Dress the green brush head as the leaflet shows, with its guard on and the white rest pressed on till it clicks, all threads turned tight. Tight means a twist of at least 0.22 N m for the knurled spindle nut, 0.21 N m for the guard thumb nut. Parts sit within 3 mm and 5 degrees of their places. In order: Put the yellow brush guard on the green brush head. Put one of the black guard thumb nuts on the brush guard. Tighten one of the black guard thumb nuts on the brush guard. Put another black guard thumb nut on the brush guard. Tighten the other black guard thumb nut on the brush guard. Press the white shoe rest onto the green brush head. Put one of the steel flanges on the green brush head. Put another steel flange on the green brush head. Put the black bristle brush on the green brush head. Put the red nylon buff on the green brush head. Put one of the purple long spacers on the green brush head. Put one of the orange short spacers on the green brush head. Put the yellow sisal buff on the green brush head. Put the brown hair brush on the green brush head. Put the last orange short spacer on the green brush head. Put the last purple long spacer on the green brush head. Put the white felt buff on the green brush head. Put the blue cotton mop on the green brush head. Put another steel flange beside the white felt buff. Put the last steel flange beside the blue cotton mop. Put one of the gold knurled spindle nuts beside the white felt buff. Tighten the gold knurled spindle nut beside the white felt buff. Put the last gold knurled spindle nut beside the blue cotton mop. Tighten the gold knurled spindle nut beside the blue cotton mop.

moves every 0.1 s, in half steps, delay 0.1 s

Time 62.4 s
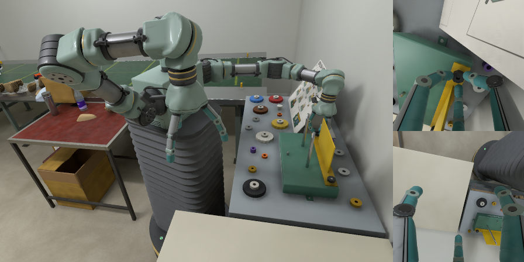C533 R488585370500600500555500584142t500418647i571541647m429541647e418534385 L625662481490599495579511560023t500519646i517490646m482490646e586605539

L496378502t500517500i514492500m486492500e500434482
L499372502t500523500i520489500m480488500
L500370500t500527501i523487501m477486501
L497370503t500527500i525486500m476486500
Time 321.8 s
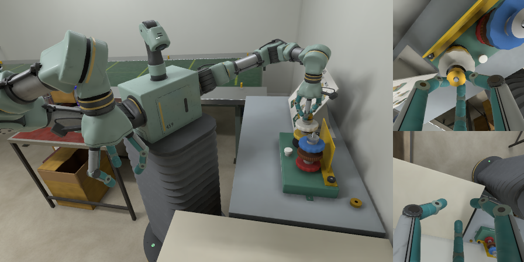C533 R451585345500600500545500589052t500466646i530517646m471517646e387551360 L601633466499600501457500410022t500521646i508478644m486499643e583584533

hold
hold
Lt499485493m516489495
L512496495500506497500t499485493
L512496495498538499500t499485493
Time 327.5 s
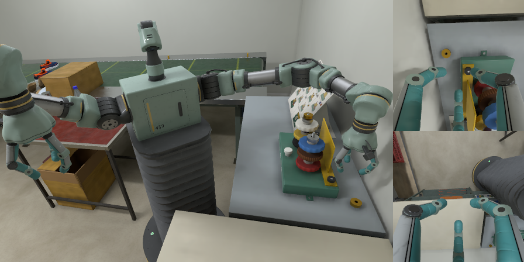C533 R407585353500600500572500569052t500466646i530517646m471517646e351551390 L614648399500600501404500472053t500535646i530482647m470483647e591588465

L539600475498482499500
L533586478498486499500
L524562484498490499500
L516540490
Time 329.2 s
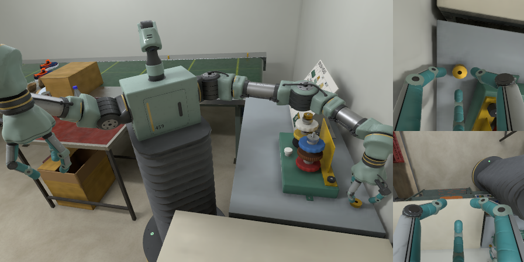C533 R406585353500600500572500569052t500466646i530517646m471517646e351551390 L624673392500600500409500459053t500535646i530482647m470483647e587602452

L492516504
L492530504
L496538502t500496500i496503500m504502500
L497534500t500488500i489507500m511506500
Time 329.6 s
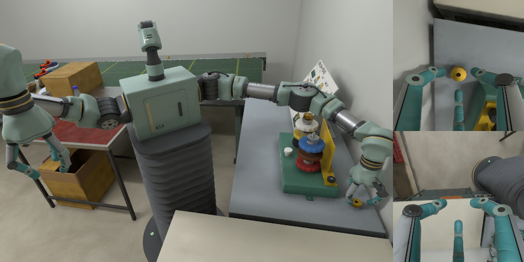C533 R406585354500600500572500569052t500466646i530517646m471517646e351551390 L623677392500600500409500458053t500535647i530482647m470483647e587604452

L497524500t500488500m511506500
Lt500489500i490506500m510506500
L497502503t500497499i495503498m506503498
Lt500493497i490506495m510506495
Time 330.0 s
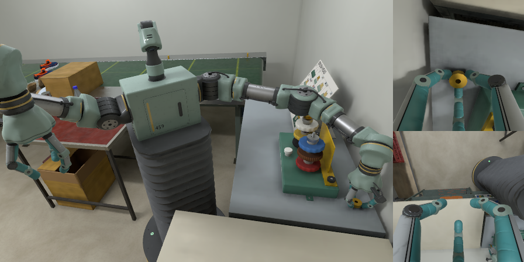C533 R406585353500600500572500569052t500466646i530517646m471517646e351551390 L623681392500600500409500459031t500523647i520488648m479488648e587607451

L499500504t500489494i484509491m516509491
Lt500488494
hold
Lt500489495
L497492503
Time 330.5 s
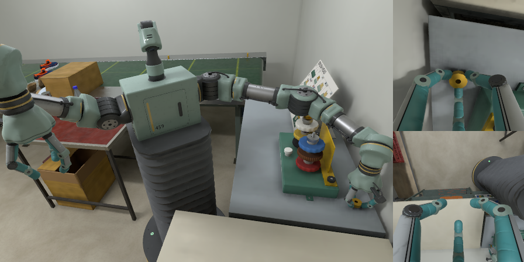C533 R406585353500600500572500569052t500466646i530517646m471517646e351551390 L623682392500600500409500459029t500523646i520489646m481489646e587607451

L496472505499496502500
L495446506499492502500
L491412514500474500500
L486388520500458500500
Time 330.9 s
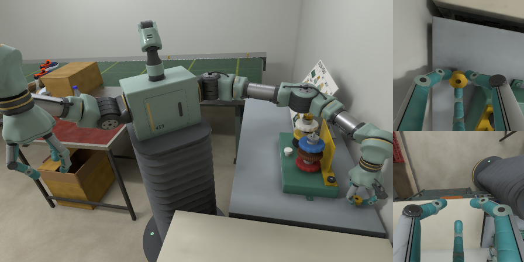C533 R407585353500600500572500569052t500466646i530517646m471517646e351551390 L623677392500600500410500456029t500523646i520489646m481489646e588605452

L479374529500442500500
L474370535500434500500
L469374544500430500500
L464378550500428500500
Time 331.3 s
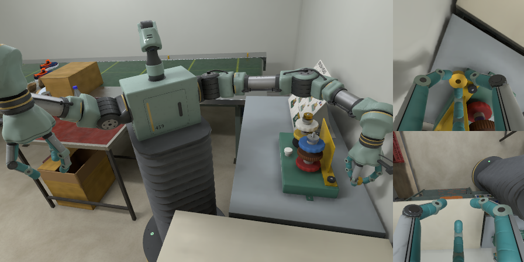C533 R406585354500600500572500569052t500466646i530517646m471517646e351551390 L620655397500600500431500428029t500523646i520489646m481489646e591594461

L458384561502428501500
L451390569502428501500
L447394573502430501500
L445396576502430501500
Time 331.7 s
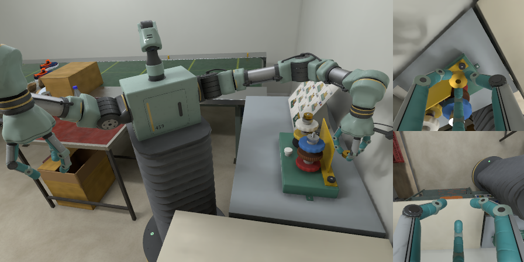C533 R407585353500600500572500569052t500466646i530517646m471517646e351551390 L612635408500600500469500405029t500523646i520489646m481489646e593584474

L445398576502430501500
L444404578502430501500
L444428578502440501500
L445456576502450501500
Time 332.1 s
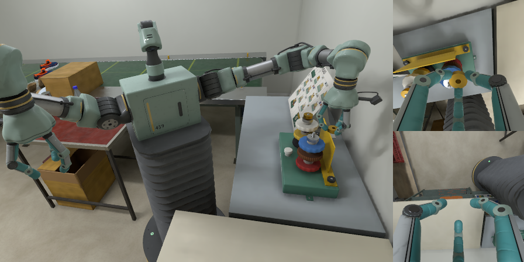C533 R407585354500600500572500569052t500466646i530517646m471517646e351551390 L603618421501600499511499401029t500523646i520489646m481489646e593579487

L458486561502468501500
L470502543
L482510524502494501500t500489496i484507492m514509492
L489508514
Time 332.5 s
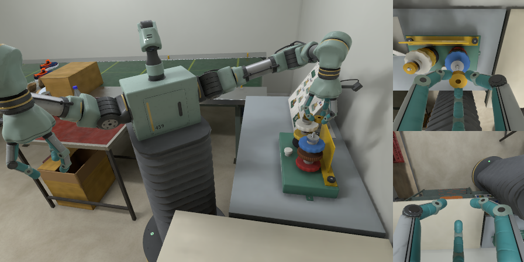C533 R406585354500600500572500569052t500466646i530517646m471517646e351551390 L596616431500600500529500404029t500523646i520489646m481489646e593580497

hold
hold
hold
Li486508493m516508492
hold
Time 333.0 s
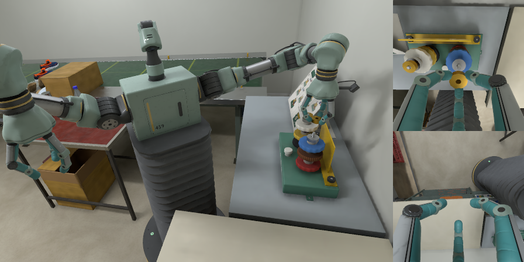C533 R407585353500600500572500569052t500466646i530517646m471517646e351551390 L595617432500600500530500405029t500523646i519489646m480490646e593582498

hold
hold
hold
L496520499
L494542498498502499500
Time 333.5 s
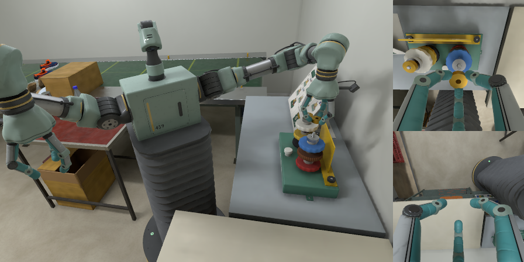C533 R407585354500600500572500569052t500466646i530517646m471517646e351551390 L595617432500600500530500405029t500523646i519489646m480489646e593581498

L496550499
L497540500
L499526502
L499516502
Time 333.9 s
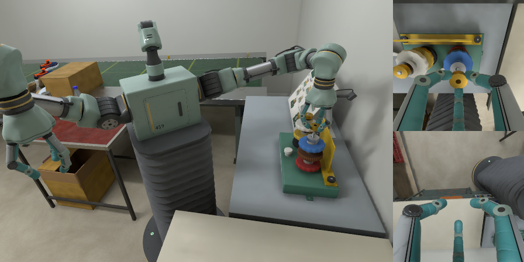C533 R407585353500600500572500569052t500466646i530517646m471517646e351551390 L594624431500600500529500404029t500523646i519489646m480489646e593585499

L499510502
L499508502
L499510502
L499512502
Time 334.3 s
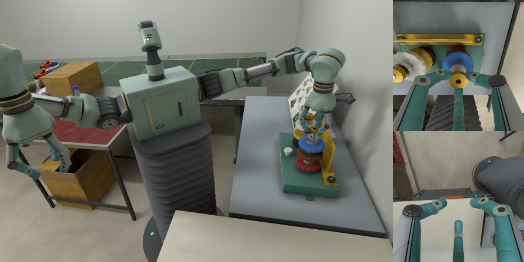C533 R407585354500600500572500569052t500466646i530517646m471517646e351551390 L595627431500600500529500404029t500523646i519489646m480489646e593587500

L499514502
L499512502
L497508503
hold
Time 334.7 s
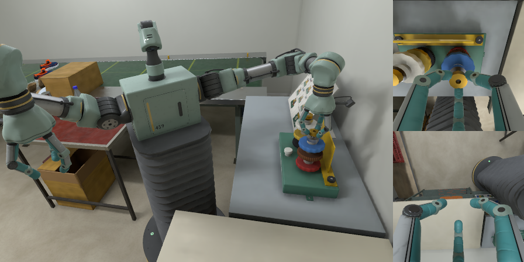C533 R407585354500600500572500569052t500466646i530517646m471517646e351551390 L595630431500600500529500404029t500523646i519489646m480489646e594588500

hold
L497498500500542500500
L497498500500584500500
L497498500500616500500
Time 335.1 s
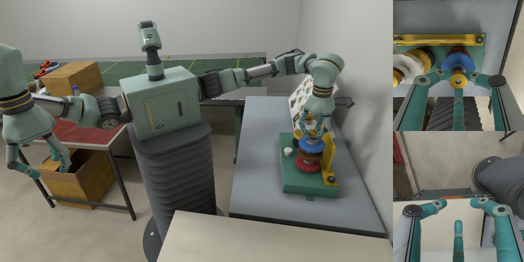C533 R407585354500600500572500569052t500466646i530517646m471517646e351551390 L595631431500600500524500403029t500523646i519489646m480489646e594588500

L497498500500624500500t500489495i486510493m515508493
L497498500500626500500
L497498500500626500500
L497498500498626499500
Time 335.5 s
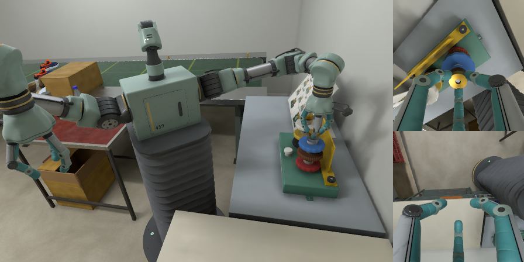C533 R407585354500600500572500569052t500466646i530517646m471517646e351551390 L595631431500600500453500412028t500522646i519489646m480489646e593587500

L497498500498626499500
L497498500500626497500
L497498500501618498500
L497498500500582500500
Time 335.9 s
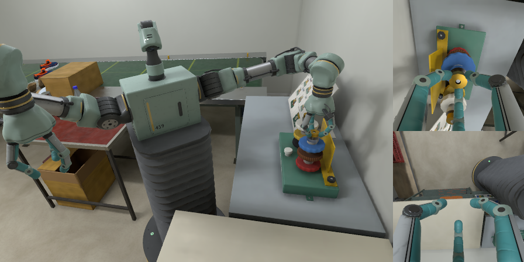C533 R407585354500600500572500569052t500466646i530517646m471517646e351551390 L594631431500600499405500469029t500522646i519489646m480489646e593586500

L497498500500542500500
hold
Li487510493m517507492
hold
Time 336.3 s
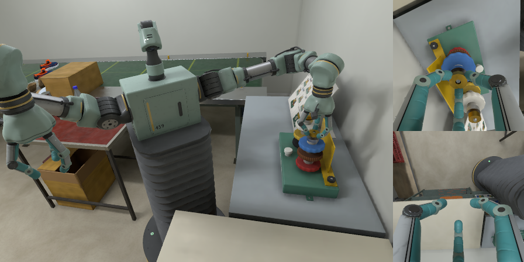C533 R407585354500600500572500569052t500466646i530517646m471517646e351551390 L594631431500600500400500505029t500522646i519489646m480489646e593586500

Lt500492497i490508495m513506495
L497494500t500497499i496502499m504502499
L497486500t500501500i500499500m499500500
L493470502500494500500t500502500i502499500m498500500e497482497
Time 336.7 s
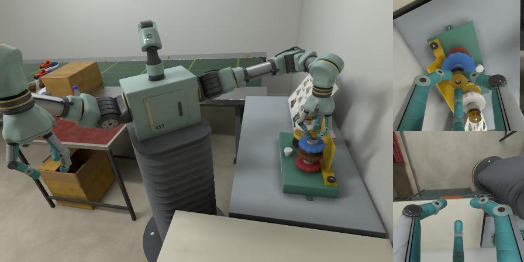C533 R407585354500600500572500569052t500466646i530517646m471517646e351551390 L594631431500600500400500506029t500523646i519489646m480488646e593586500

L486456507500486500500t500503500i503499500m498499500
L470458514500468500500t500504500i504498500m497499500
L455468523500454500500t500512500i511494500m490494500
L444478527500440500500t500520501i517490500m483490500
